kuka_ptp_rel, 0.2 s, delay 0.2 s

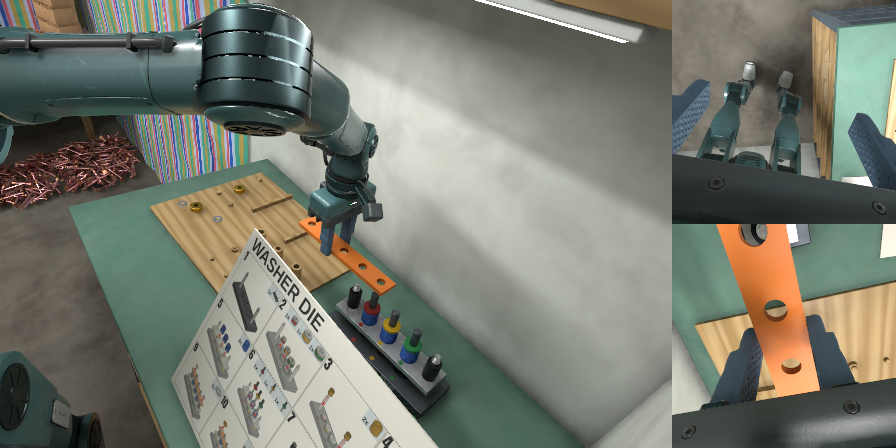R joints 67 126 -104 92 -75 56 -62, 77 -669 155, 1 0 -100, -37 93 0, 36. L joints 116 8 -92 75 114 -98 68, 457 -15 438, 0 0 -100, 0 -100 0, 110. Torso joints 487. Base. Camera -429 -430 637, 72 -33 -62, -33 -94 12

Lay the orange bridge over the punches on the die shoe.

R: PTP_REL {A1 2.70, A2 3.92, A3 -2.96, A4 -3.28, A5 1.18, A6 0.92, A7 -7.64}
R: GRIP(25.8)
L: PTP_REL {A1 0.03, A2 -0.07, A3 0.02, A4 -0.17, A5 0.03, A6 -0.08, A7 -0.08}
